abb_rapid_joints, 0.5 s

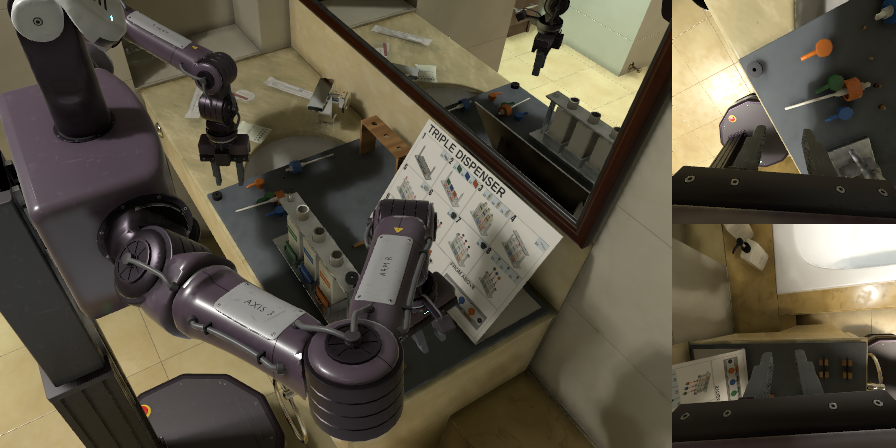R joints 127 67 -133 121 -75 -11 49, 440 -351 229, 23 -20 -95, -97 -3 -23, 26. L joints 107 74 -129 128 -68 -8 20, 327 289 134, -2 -4 -100, 87 -50 0, 42. Torso joints 785. Base. Camera 31 -716 1080, 35 58 -73, 87 -50 1
T_ROB_R: MoveAbsJ [126.7,67.4,-133.4,121.4,-75.5,-11.0,49.4], vmax, fine, tool0;
T_ROB_R: g_MoveTo 25.8;
T_ROB_L: MoveAbsJ [106.5,74.5,-128.7,128.0,-68.1,-8.2,20.0], vmax, fine, tool0;
T_ROB_L: g_MoveTo 42.3;
Set_torso [785.1];
Set_base [0.0,0.0,0.0];

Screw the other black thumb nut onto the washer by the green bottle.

T_ROB_R: MoveAbsJ [125.6,67.5,-132.3,121.1,-75.7,-11.4,49.2], vmax, fine, tool0;
T_ROB_L: MoveAbsJ [92.0,85.6,-124.7,119.0,-60.5,-14.7,-0.7], vmax, fine, tool0;
Set_torso [786.0];
Set_base [0.0,0.1,0.0];
